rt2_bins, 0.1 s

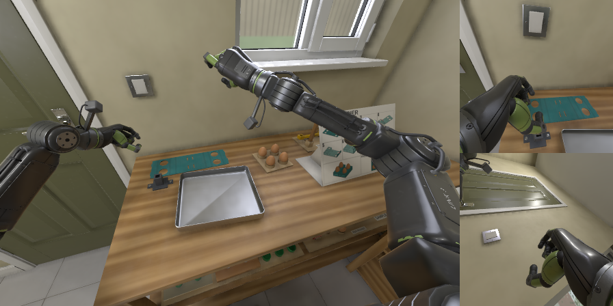R 614 -127 423, 94 25 -21, -2 69 73, 25, tips 17 19 106, 16 75 108, 6 43 74, -10 41 66, -21 39 60. L 644 153 202, 16 -65 -74, -98 -18 -6, 25, tips 16 -19 107, 16 -75 108, 6 -44 74, -10 -40 66, -21 -39 60. Base. Camera 106 -24 517, 76 -22 -61, -28 -96 0

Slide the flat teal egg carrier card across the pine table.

0 134 123 109 143 157 123 190 128 128 128 128 128 128 128 128 128 128 128 128 128 128 128 133 128 121 134 131 123 188 128 128 128 128 128 128 128 128 128 128 128 128 128 128 128 128 128 128
